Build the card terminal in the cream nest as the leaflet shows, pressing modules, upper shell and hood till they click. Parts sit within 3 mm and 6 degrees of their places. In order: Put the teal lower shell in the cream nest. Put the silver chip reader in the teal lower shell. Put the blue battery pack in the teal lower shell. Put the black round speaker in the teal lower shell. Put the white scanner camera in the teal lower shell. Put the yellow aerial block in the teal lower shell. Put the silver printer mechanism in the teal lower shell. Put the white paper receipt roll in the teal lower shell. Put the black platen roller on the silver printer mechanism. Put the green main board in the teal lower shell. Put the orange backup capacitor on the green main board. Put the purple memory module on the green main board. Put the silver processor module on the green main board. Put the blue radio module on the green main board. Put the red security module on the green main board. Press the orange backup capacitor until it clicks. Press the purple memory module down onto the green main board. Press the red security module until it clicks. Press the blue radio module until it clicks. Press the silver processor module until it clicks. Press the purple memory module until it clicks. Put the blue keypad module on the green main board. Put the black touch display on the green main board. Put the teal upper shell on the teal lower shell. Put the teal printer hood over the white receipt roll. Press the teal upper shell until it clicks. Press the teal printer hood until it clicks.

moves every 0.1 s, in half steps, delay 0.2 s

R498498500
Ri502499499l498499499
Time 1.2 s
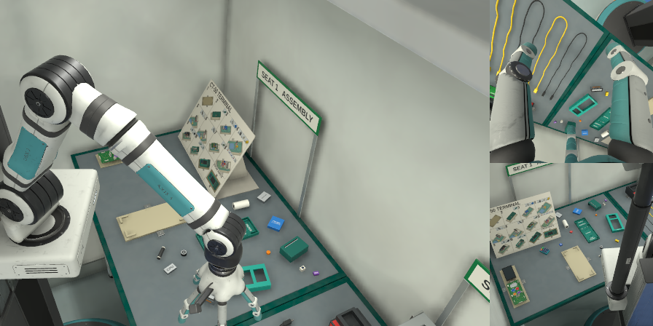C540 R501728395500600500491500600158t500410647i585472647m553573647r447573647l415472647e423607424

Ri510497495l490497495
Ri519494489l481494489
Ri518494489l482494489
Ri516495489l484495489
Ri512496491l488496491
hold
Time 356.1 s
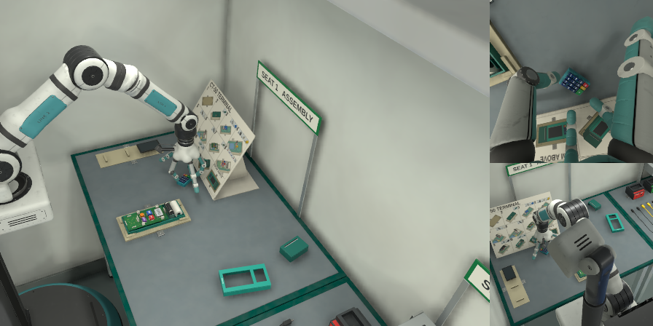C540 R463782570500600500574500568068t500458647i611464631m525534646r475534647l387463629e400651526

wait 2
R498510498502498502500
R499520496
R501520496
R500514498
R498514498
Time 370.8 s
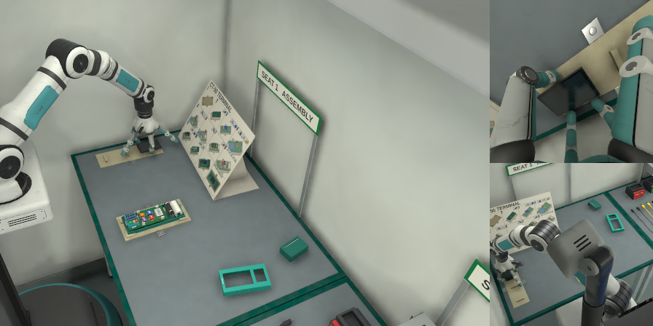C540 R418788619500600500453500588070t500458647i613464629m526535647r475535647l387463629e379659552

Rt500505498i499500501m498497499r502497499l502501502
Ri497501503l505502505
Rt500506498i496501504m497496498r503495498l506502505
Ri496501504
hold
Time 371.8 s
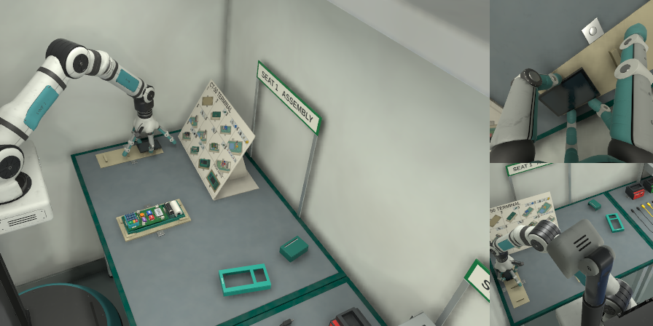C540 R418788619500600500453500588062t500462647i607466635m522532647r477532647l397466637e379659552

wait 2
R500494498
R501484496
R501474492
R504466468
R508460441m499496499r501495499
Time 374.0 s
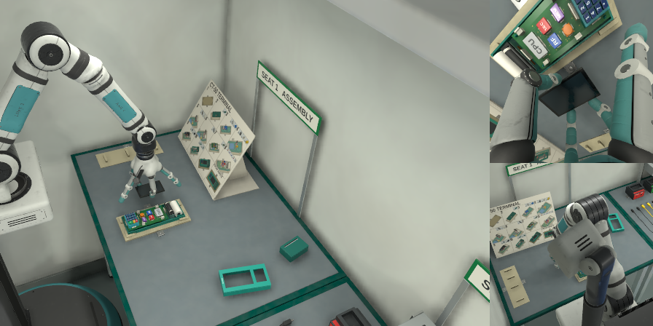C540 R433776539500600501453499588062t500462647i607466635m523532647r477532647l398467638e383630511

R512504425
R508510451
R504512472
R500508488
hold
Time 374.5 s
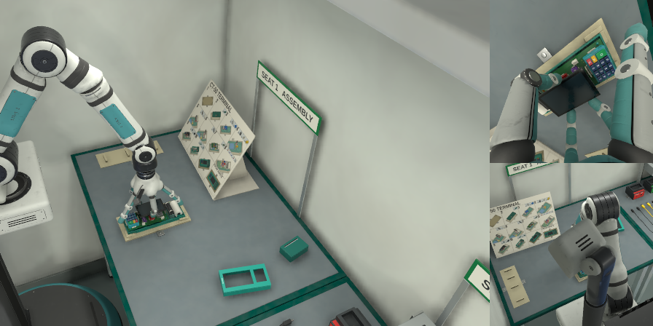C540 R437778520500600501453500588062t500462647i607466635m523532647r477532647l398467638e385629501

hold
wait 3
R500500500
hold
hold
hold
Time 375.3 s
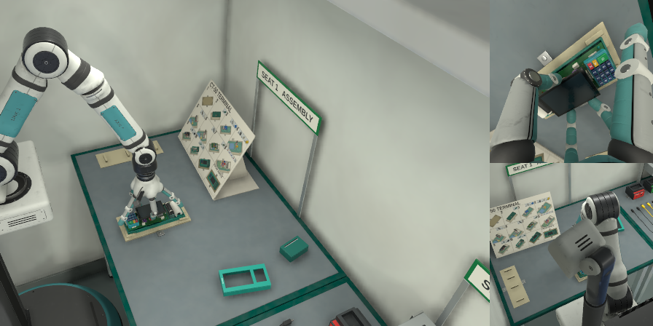C540 R437779519501600500453500588062t500462647i607466635m523532647r477532647l398467638e386629501

R500500498502500502500
hold
R501502496
hold
R500502498
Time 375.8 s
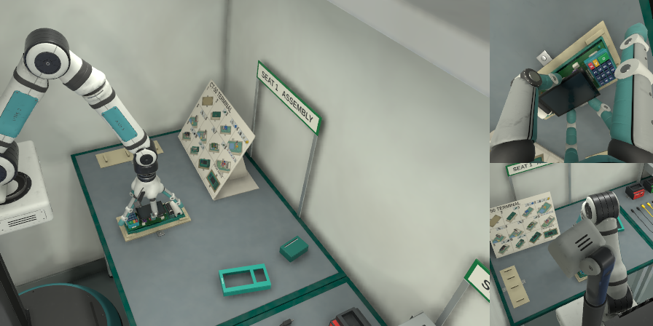C540 R437779519499600501453499588062t500462647i607466635m523532647r477532647l398467638e387630501

R500502498
R500506498
R498508498
R498506500
R498504500
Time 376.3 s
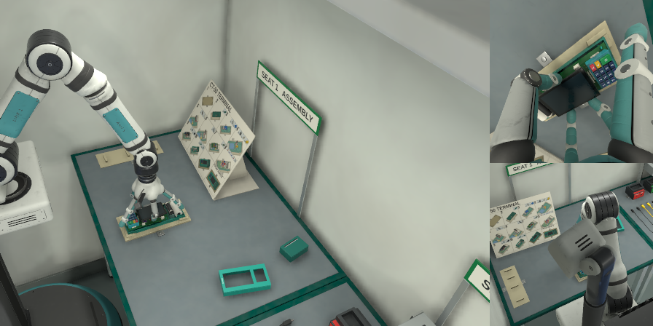C540 R437781519499600501453499588062t500462647i607466635m523532647r477532647l398467638e388630501

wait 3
Rt500503499m500498499r500498499
Rt500501500m500499500r500499500
Rt500499500m500501500r500501500
Rm501501500r499501500
Rt500499500m501501500r499501500
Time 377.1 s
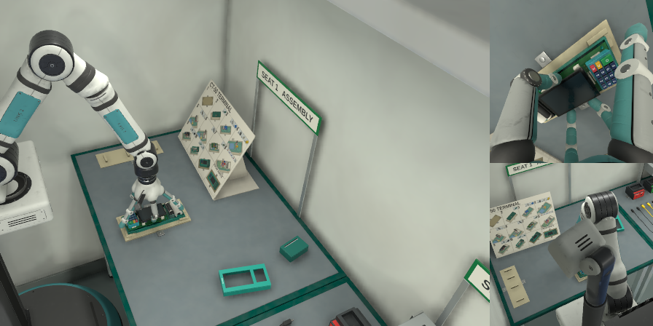C540 R437782519499600501453499588063t500461647i607466635m523532647r477532647l398467638e389631502

Rt500499500m501501500r499501500
Rt500495500m503504500r497504500l499500500
Rt500492500i503499497m505506500r495506500l495498496
Rt500490499i504498496m506508499r494508499l493498494
Rt500490499m506508499r493509499l496499496
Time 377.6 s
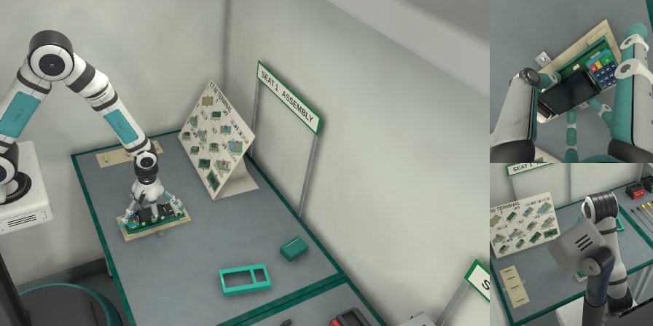C540 R437782519499600501453499588068t500458647i607466635m525534647r475534647l397466638e389631502

Rt500490500i506498494m506509500r493509500
Rt500489500m507509500r493509500
Ri505498495r496506500
Ri502499498
Rt500499500i502499498
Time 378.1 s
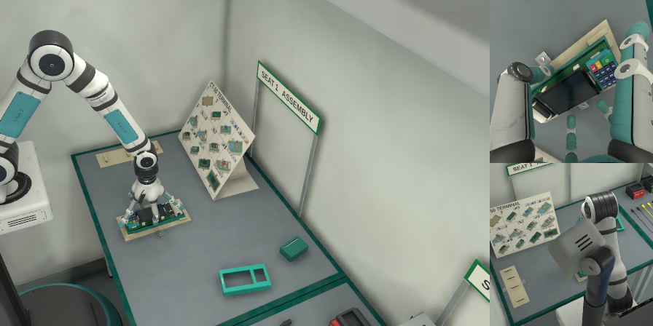C540 R437782519499600501453499588099t500443647i608465633m534546647r466547647l395466636e389631502

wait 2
Ri504499496
R498492498
R498482498i503499498
R511470489
R534464472500502500500i504499496
R556468457500506500500
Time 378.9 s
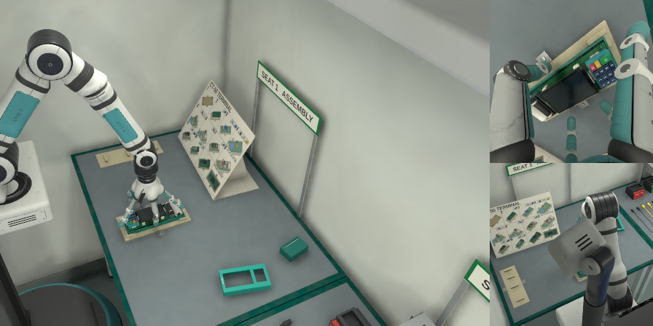C540 R437781519499600501453499588107t500438647i608465633m536550647r464550646l396466636e388630501

R574482443500508500500
R585494435500508500500
R589500433500508500500
R587502433500508498500
R585502435500508498500
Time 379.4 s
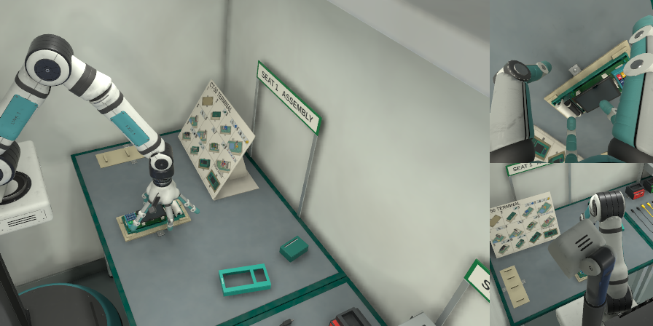C540 R451774509499600501457499590107t500438647i612464629m536550647r464550646l396466636e392632495

R585500435498508500500
R587502435498508500500
R587502435498508498500
R585502435500508498500
R585502435500508498500
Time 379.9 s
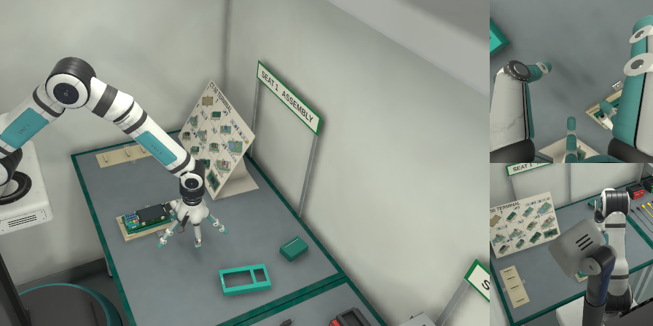C540 R478775490499600501465499594107t500438647i613464629m536550647r464550646l396466636e405642487

R587502435498508498500
R587502437498506498500
R585504439498506498500
R576506443500508498500
R565510452500508498500
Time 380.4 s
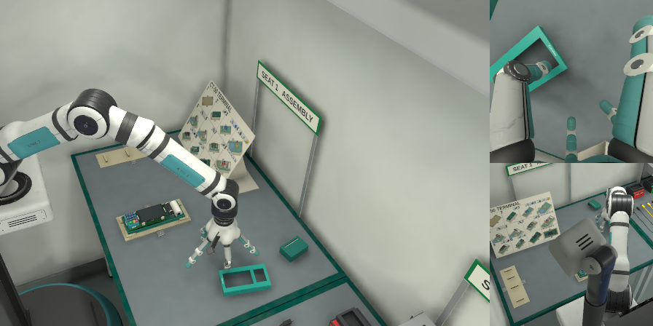C540 R503776472499600501471499596107t500438647i613464629m536550647r464550646l396466636e417659479

R547512466
R527514479498502498500
R511508489
R503502496
hold
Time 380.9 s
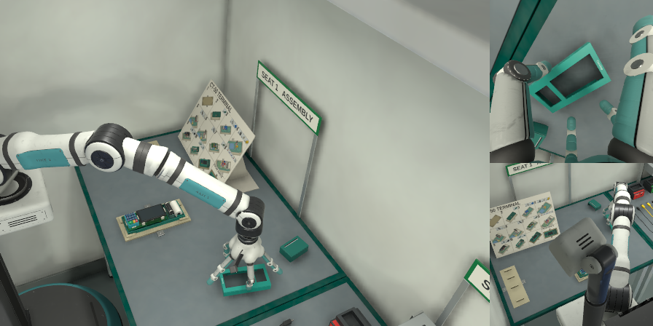C540 R519780460500600501476499597107t500438647i613464629m536550647r464550646l396466636e425678473

hold
hold
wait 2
R497496504
hold
hold
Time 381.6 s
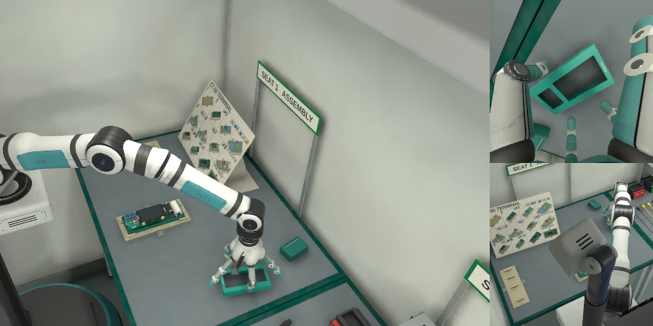C540 R520780460500600500476500597107t500438647i613464629m536550647r464550646l396466636e426679473

hold
R498508500
R498520500
R498522502
R498518502
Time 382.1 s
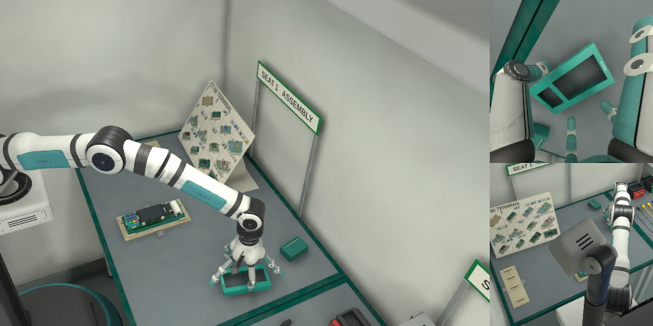C540 R520781460500600500476500597107t500438647i613464629m536550647r464550646l396466636e426680473

R496514501
R496510499
R498504500
hold
hold
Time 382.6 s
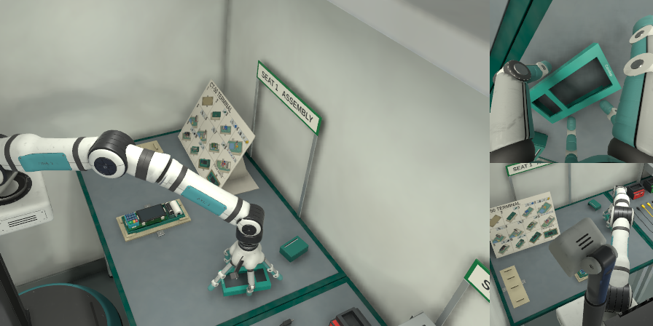C540 R520786460500600500476500597107t500438647i613464629m536550647r464550646l396466636e427683473

Rt500501500m499499500r501498500l492497493
Rt500505500m497496500r503495500
Rt500508500m495493500r505493500
Rt500511500m493491500r506491500
Rt500503500m499498500r501499500
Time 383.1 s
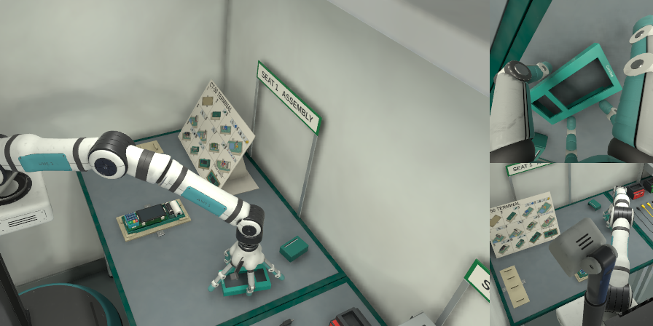C540 R520787460500600500476500597101t500441647i613464629m535548647r466547646l390464631e427683473

Rt500503500i498501502m498498500r502498500l501501501
Ri495501504l503501503
Rt500504500i495502505m498497500r503496500l504501503
Rt500504499i495502505l504501503
Ri494502505l503501503
Ri497501502m498497499l505502504
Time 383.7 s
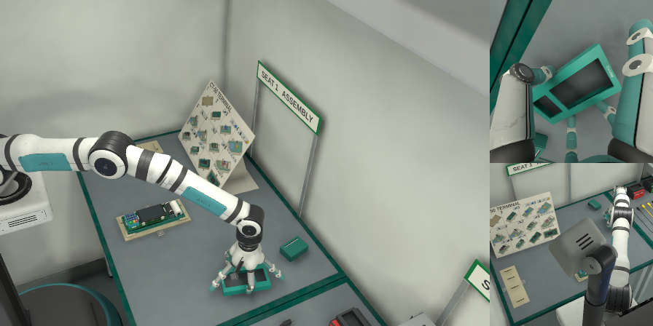C540 R520787460500600500476500597089t500447647i609465632m531543647r469543646l390464632e427683473

hold
Ri499500501l502501502
Ri497501502m499498500l502501501
hold
R498496500i500500499r501497500l500500499
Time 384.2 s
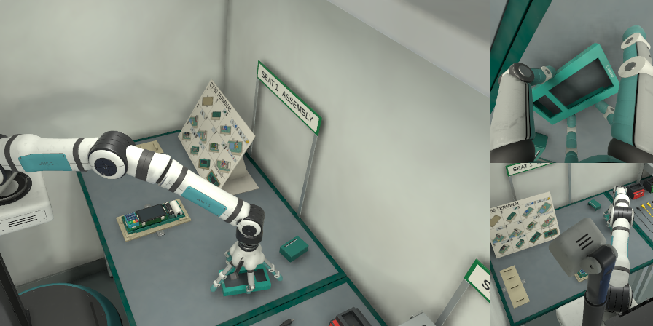C540 R520787460500600500476500597088t500447647i605466636m530542646r470542647l396466637e427683473

R498492500i499500500m499497500l501500500
R496484501
R494476503500504500500
R480468514500518500500
R463462523500534500500
